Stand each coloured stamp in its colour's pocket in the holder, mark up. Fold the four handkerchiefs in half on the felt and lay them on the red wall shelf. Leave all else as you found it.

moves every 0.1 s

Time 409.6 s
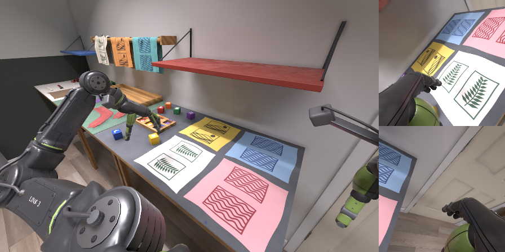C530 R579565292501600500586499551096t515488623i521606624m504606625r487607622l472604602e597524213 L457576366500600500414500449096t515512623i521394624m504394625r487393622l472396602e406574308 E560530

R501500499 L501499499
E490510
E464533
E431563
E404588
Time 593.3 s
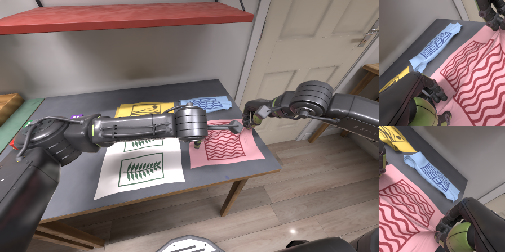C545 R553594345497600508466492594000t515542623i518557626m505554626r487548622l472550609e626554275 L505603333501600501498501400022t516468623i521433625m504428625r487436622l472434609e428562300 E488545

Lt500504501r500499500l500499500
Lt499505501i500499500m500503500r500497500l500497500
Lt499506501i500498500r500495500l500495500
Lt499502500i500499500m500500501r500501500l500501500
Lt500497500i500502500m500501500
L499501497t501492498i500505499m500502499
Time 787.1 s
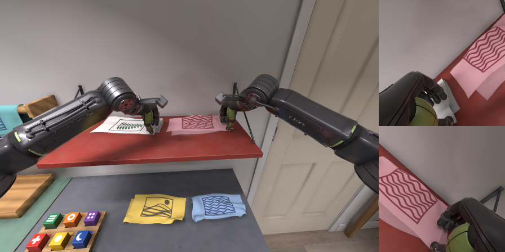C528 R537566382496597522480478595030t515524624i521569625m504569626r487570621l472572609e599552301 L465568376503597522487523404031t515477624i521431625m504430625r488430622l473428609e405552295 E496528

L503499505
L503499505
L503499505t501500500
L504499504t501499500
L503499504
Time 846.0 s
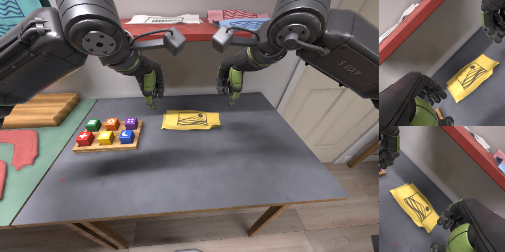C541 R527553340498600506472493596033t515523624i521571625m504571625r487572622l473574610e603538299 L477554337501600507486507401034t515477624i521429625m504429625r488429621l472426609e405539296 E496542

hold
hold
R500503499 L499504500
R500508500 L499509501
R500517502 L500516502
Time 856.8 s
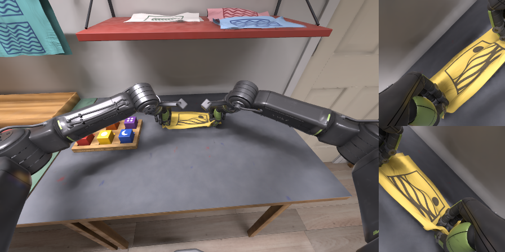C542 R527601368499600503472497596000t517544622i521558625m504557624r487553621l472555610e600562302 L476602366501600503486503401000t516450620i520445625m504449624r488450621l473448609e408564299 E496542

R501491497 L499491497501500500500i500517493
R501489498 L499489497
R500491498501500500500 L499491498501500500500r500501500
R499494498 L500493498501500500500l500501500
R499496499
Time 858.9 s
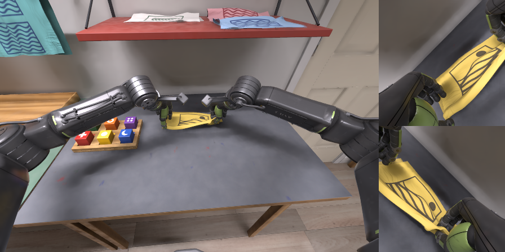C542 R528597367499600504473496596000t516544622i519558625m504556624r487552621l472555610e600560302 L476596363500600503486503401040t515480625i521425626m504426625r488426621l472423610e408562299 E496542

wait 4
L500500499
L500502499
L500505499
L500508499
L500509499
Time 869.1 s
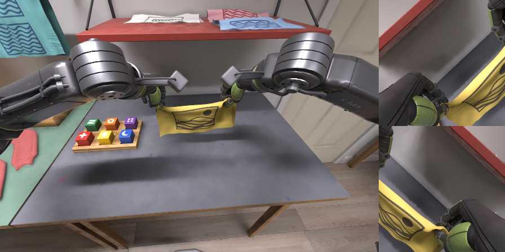C541 R529560343493597525474474593000t516544622i521558626m504557624r487552621l473554610e610546294 L478561339503597525487526404000t516453622i520441626m504447624r488449621l472447610e402548296 E496542

R498491499501500501500 L498490498501500500500
R495484498502500501500 L496484497
R493479497502500500500 L493478497502500500500
R489474496502500500500 L488473497503500499500
R485472497503500501500 L485472496503501499500e490488490
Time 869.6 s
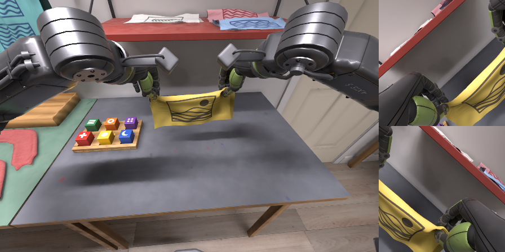C541 R525549342492596528474471592000t516544622i521558626m504557624r487552621l473554610e606541296 L474551339504596529487529405000t516453622i520441626m504447624r488449621l472447610e401543295 E496542

R481472497 L481472497e487488488
R478474497502500500500 L478474497502500500500
R477475497503500501500 L476475497503500500500
R477477497 L476477497
R479478497502500501500 L479478497502500500500
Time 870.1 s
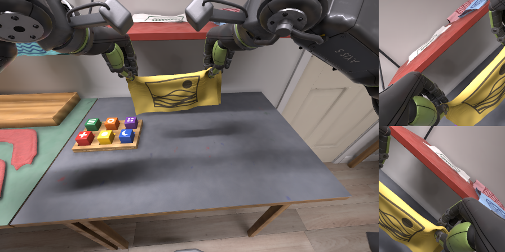C541 R514536341491594531474467591000t516544622i521558626m504557624r487552621l473554610e595532302 L463537338505595532486533406000t516453622i520441626m504447624r488449621l472447610e394538288 E496542

R482481497 L482481498
R488486498502500500500 L488487498501499500500
R493491498 L493492499
R497496499 L497495499501500500500
Rm501493497
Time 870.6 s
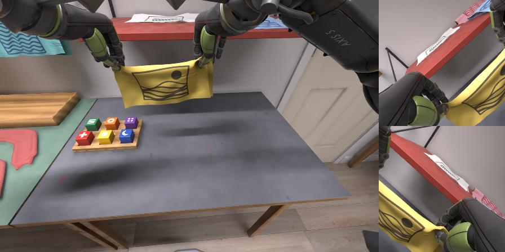C541 R508531341491594533474465590000t516544622i521558626m504557624r487552621l473554610e589527304 L457532337505594534487535407000t516453622i520441626m504447624r488449621l472447610e391537285 E496542

R501499499
hold
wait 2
L501500499
R501499499 L502500499
hold
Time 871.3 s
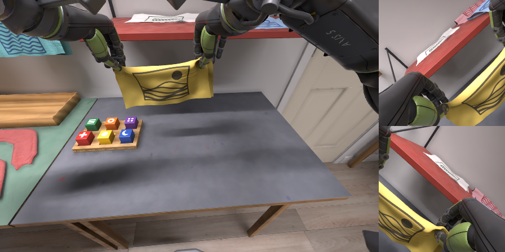C541 R509531341491594533474465590000t516544622i521558626m504557624r487552621l473554610e589527304 L458532337505594534487534407000t516453622i520441626m504447624r488449621l472447610e391537285 E496542

hold
hold
R501498498 L500497499
R501494498e501494499 L500493499e500494499
R501488499e501488499 L501488499e499488499
R500482499e501483500 L501482498e499483499
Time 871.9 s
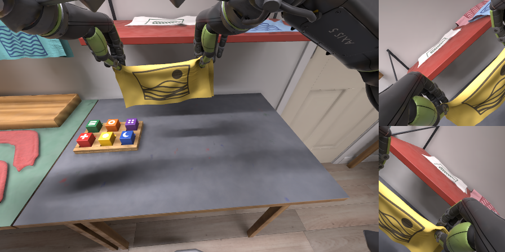C541 R509530341491594533474465590000t516544622i521558626m504557624r487552621l473554610e589528303 L458532337505594534487534407000t516453622i520441626m504447624r488449621l472447610e391538285 E496542

R500478499e500480500 L500478498e500480500
R500474499e499478500 L500474499e501477501
R501474499e499477500 L501473499e502476501
R501477499e500478500 L501476499e501478500
R501479499e501480500 L500479499e500480500
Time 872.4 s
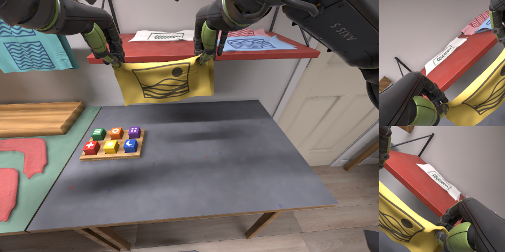C541 R509529341491594533474465590000t516544622i521558626m504557624r487552621l473554610e589526303 L458530337505594534487535407000t516453622i520441626m504447624r488449621l472447610e391536285 E496542

R500479499e500480500 L500479499e500480500
R500478499e500480500 L500478499e500480500
R500479498e500481500 L500479499e500480500
R501480498e501482500 L501481498e500481500
R501480499e501481500 L501480498e500481500
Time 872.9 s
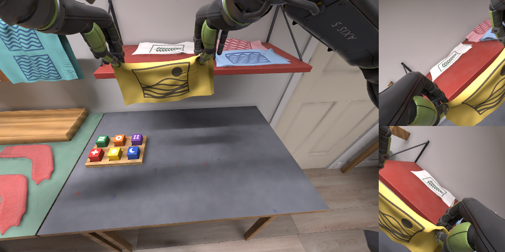C541 R509529341491594533474465590000t516544622i521558626m504557624r487552621l473554610e589527303 L458530337505594534487534407000t516453622i520441626m504447624r488449621l472447610e391537285 E496542

R501479499e500480500 L500479499e500480500
R500479499e500480500 L500478499e500480500
R500481499e500482501 L500481499e500482500
R500480498e500482501 L501480499e500482501
R501479498e501481500 L501480499e500481500
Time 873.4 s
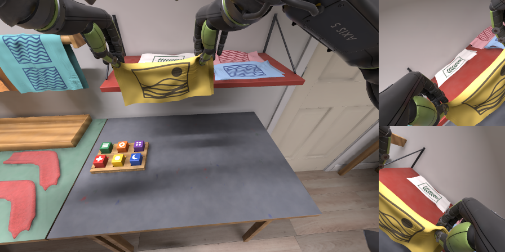C542 R509529340491594533474465590000t516544622i521558626m504557624r487552621l473554610e589527303 L458530337505594534487535407000t516453622i520441626m504447624r488449621l472447610e391537284 E496542

R501480499e501481500 L501480498e500481500
R501480499e501481500 L500479498e500481500
R500481498e501482501 L500481499e500482500
R500486498e502485501 L501486499e498484500
R501492499e502491501 L501492498e499491500
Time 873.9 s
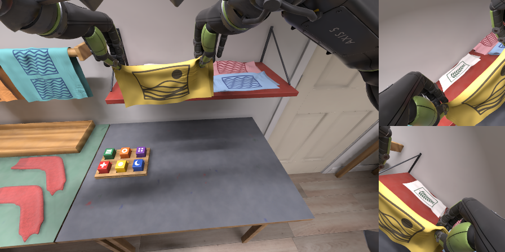C542 R509531340491594533474465590000t516544622i521558626m504557624r487552621l473554610e589527303 L458532337505594534487535407000t516453622i520441626m504447624r488449621l472447610e391537284 E496542

R501497499 Le500497500
hold
hold
hold
hold
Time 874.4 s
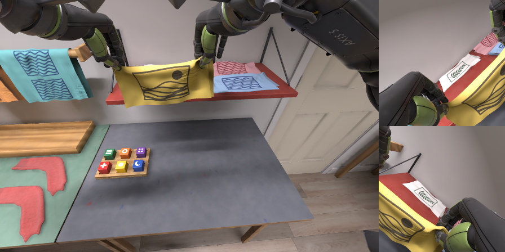C542 R509530340491594533474465590000t516544622i521558626m504557624r487552621l473554610e589527303 L458532337505594534487534407000t516453622i520441626m504447624r488449621l472447610e391537284 E496542

hold
E505490
E515470
E523453
E524452
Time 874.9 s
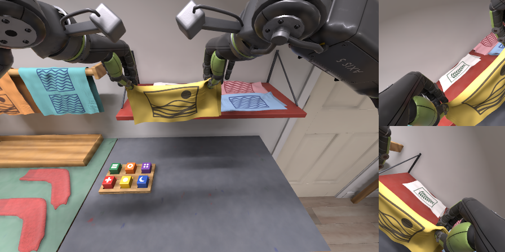C536 R514533339492594534479465591000t516544622i521558626m504557624r487552621l473554610e593529298 L463534338506594534482534408000t516453622i520441626m504447624r488449621l472447610e393539288 E499536

hold
hold
hold
hold
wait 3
R500500501 L500500501
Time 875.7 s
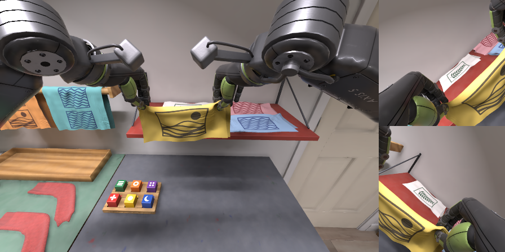C530 R520535337494594534484465592000t516544622i521558626m504557624r487552621l473554610e597531292 L469536339508594534477534409000t516453622i520441626m504447624r488449621l472447610e397541293 E502530

R500501504 L500501504
R501504508 L501504509
R501506512 L501506513
R501507517 L501508516
R501508519 L501508518
